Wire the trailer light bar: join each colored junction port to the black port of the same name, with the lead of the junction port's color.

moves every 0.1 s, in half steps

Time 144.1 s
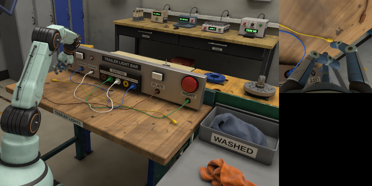C525 R377634622460591511413458526034t500528602i520512647m480511647e393561532

R460514513501486502500
R479508507
hold
R500500500502500499500
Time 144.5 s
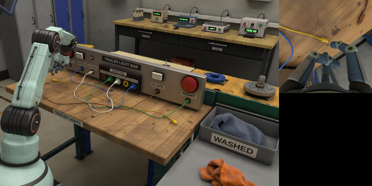C525 R370637625458591508411458518034t500528602i520512647m480511647e391564535

hold
R500500500500500500500
hold
hold
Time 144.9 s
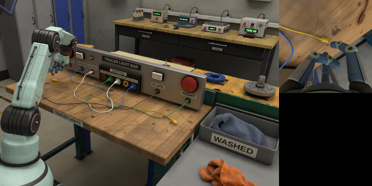C525 R370637625459591508411458517034t500528602i520512647m480511647e391564535

R500516500
R500532500
R502544499500498500500
R502548499
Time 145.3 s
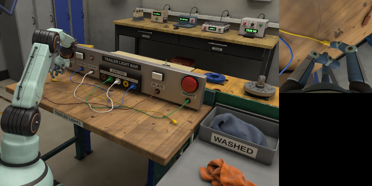C525 R370641625459591508411458517034t500528602i520512647m480511647e392565536

R500536500
R500522500
R500510500
hold
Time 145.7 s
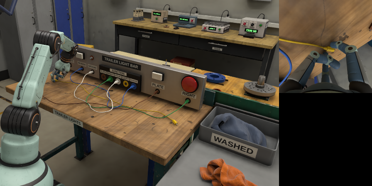C525 R370648625458591508411458516034t500528602i520512647m480511647e392566537

hold
hold
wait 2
Rt500496513i492495500m509495500
Rt500496512i486492493m514492493
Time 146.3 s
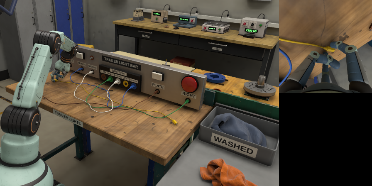C525 R370648625459591508411458516032t500528605i519511647m481511647e392566537

Rt500496509i486492493m514492493
Rt500498503i486492492m514492492
Ri486494491m515494491
Ri485496491m516497491
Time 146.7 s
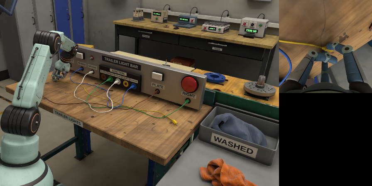C525 R370648625458591508411458516016t500524614i512503643m488503643e392566537

Ri485498492
hold
Rm514499493
hold
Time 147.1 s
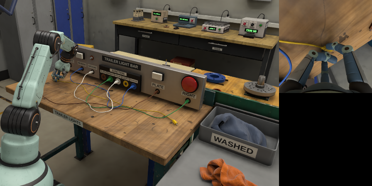C525 R370648625458591508411458516016t500524615i512503642m489502643e392566537

hold
hold
R500482500
R501460502500502500500
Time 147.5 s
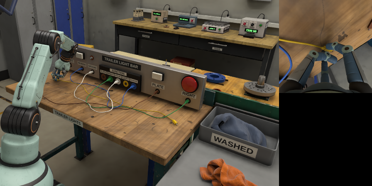C525 R370646625459591508411458516016t500524614i512503642m489502643e392566537

R500438504500512500500
R500430511501522502500
R499450518501540502500
R500476526501556502500
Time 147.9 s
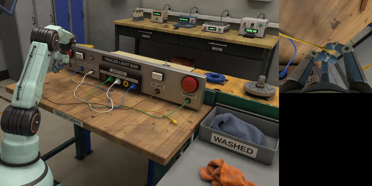C525 R370634628461590518417457537016t500524614i512503642m489502643e391562533

R499492529501562502500
R500494530501564502500
R498494531501564502500
R498492531503564501500
